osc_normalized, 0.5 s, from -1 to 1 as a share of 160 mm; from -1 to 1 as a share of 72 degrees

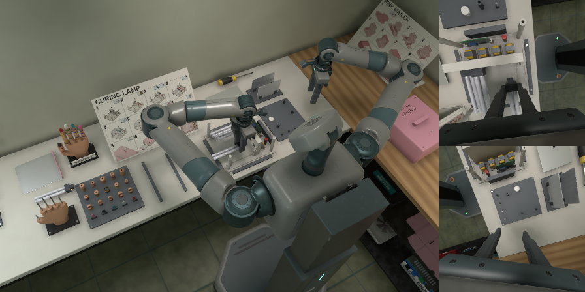R 459 -362 188, 0 0 -100, 90 -44 0, 60. L 424 15 84, 0 1 -100, -100 0 0, 31. Base. Camera -354 589 1464, 49 -30 -82, -47 -88 4

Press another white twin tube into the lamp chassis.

[0.000, 0.000, 0.000, 0.000, 0.000, 0.000, 0.06, -0.027, -0.144, -0.100, 0.000, 0.000, 0.000, 1.00, 0.000, 0.000, 0.000]
